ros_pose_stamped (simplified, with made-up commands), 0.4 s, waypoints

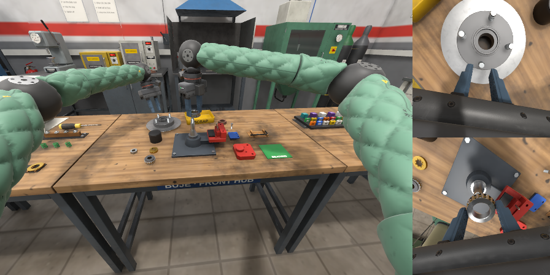R 750 -19 169, 0 -1 -100, 69 -72 0, 51. L 1014 200 83, -22 -22 -95, -70 71 0, 30. Base. Head -6 31. Camera 155 -8 409, 84 -9 -53, -10 -99 0
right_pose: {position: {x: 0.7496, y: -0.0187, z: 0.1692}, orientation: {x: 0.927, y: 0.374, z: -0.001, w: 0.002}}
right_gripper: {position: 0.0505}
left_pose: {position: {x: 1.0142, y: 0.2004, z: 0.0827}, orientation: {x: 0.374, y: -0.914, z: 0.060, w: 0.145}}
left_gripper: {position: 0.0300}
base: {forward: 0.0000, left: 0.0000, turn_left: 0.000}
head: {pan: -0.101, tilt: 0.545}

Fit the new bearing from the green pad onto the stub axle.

right_pose: {position: {x: 0.7528, y: -0.0070, z: 0.1672}, orientation: {x: 0.927, y: 0.375, z: 0.001, w: 0.001}}
right_gripper: {position: 0.0407}
left_pose: {position: {x: 1.0141, y: 0.1992, z: 0.0832}, orientation: {x: 0.379, y: -0.913, z: 0.058, w: 0.142}}
base: {forward: -0.0001, left: -0.0002, turn_left: 0.000}
